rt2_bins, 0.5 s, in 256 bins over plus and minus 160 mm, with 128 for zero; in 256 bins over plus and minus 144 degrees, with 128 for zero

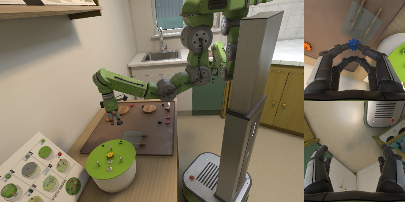R 251 -384 85, 0 0 -100, 0 100 0, 126, tips 18 -74 147, 18 74 147, -18 74 147, -18 -74 147. L 353 541 146, 0 0 -100, -90 44 0, 17, tips 18 13 147, 18 -19 147, -18 -6 146, -18 6 146. Base. Camera -328 855 647, 66 -57 -49, -70 -71 -12

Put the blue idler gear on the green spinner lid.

0 128 128 128 128 128 128 0 128 128 128 128 128 128 128 128 128 128 128 128 75 182 154 128 128 97 251 128 128 128 128 128 128 128 128 128 128 128 128 128 128 128
